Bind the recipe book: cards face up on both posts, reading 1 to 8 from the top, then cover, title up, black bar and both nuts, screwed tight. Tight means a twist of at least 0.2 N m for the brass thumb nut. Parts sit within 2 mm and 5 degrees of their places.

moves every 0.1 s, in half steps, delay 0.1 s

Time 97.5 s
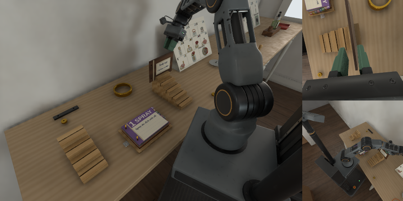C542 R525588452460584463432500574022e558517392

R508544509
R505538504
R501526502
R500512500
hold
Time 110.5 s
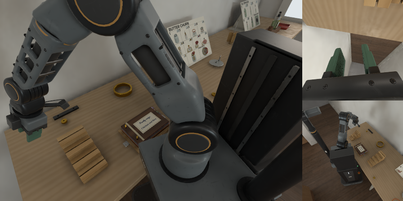C542 R402603332459591493576530442037e488506323

hold
hold
hold
hold
hold
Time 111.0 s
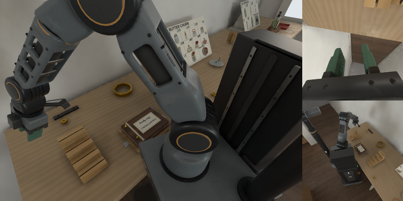C542 R402603332459591493576530442037e488506323

R496510522496502498500
R493522549492506496500
R487534572488508494500
R484540586485508493500
R484542593484508494500
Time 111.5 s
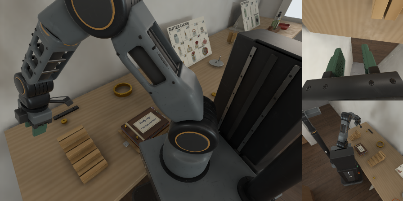C542 R400610346462592487574521436037e481512331

R484544596484508494500
R484544596482506495500
R482544593482506498500
R481544596481506501500
R483542595482506505500
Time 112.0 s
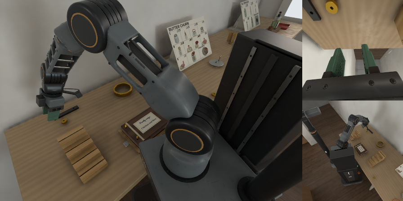C542 R395621369464590475571508430037e472529349

R483542595483506507500
R482540590483504507500
R485534576485502506500
R490526556489502505500
R493514529
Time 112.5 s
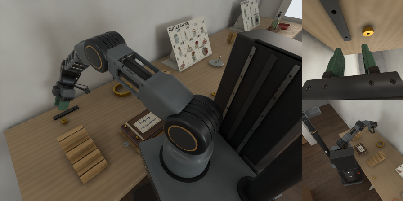C542 R391631393459583462568500427037e469553364

R497504509499500503500
hold
R502500499
hold
R499502498
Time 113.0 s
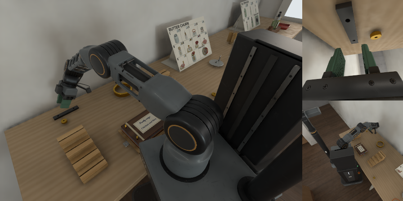C542 R391632395458582461568500427037e470554365

R494514495
R489528491
R486536487
R488540486
R493532490
